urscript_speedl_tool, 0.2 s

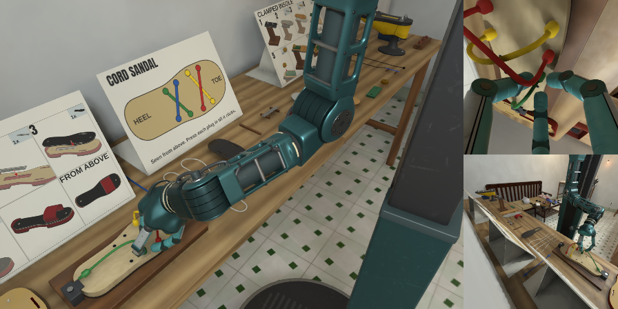R -182 598 465, -44 90 -1, 48 22 -85, 19, tips 0 -18 153, 15 8 153, -15 9 152. Base. Camera 669, -1 62 79, 100 1 0

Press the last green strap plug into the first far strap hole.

speedl(in_tool([0.000, 0.000, 0.000, 0.00, 0.00, 0.00]), a=5)
rq_move(221)
set_thumb([0.000, 0.000, 0.000])
set_index([0.005, 0.002, -0.003])
set_middle([0.000, 0.000, 0.000])
set_base([0.000, 0.000, 0.00])
